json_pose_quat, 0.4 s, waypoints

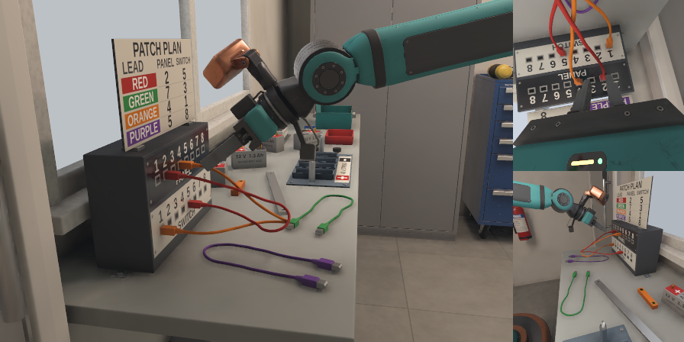R 682 49 167, 79 1 -61, -2 100 -1, 27. Camera 526 750 349, 11 -95 -27, -99 -11 -2
{"arm": {"position": [0.682, 0.049, 0.167], "rotation": [0.443, -0.010, 0.897, 0.002], "gripper": 0.027}}

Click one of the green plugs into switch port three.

{"arm": {"position": [0.589, -0.005, 0.144], "rotation": [0.427, -0.227, 0.869, 0.110], "gripper": 0.030}}
